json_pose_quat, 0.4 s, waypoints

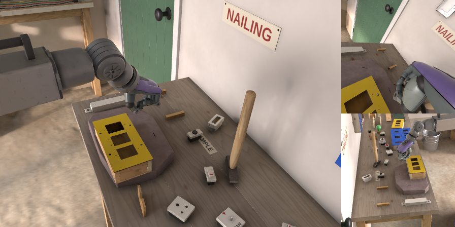R 767 124 140, 0 0 -100, 91 41 0, 0, tips 16 43 103, 20 52 102, 7 34 81, -9 30 73, -18 31 65. Base. Camera 557 -437 601, 37 69 -62, 89 -45 3
{"arm": {"position": [0.767, 0.124, 0.140], "rotation": [0.002, -0.541, -0.841, 0.001], "gripper": 0.000, "thumb": [0.016, 0.043, 0.103], "index": [0.020, 0.052, 0.102], "middle": [0.007, 0.034, 0.081], "ring": [-0.009, 0.030, 0.073], "little": [-0.018, 0.031, 0.065]}, "base": [0.000, 0.000, 0.000]}

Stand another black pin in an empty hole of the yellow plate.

{"arm": {"position": [0.767, 0.128, 0.140], "rotation": [0.001, -0.541, -0.841, 0.002], "thumb": [0.018, 0.046, 0.102], "index": [0.021, 0.048, 0.100], "ring": [-0.009, 0.030, 0.071], "little": [-0.017, 0.032, 0.065]}, "base": [0.011, 0.091, 0.001]}
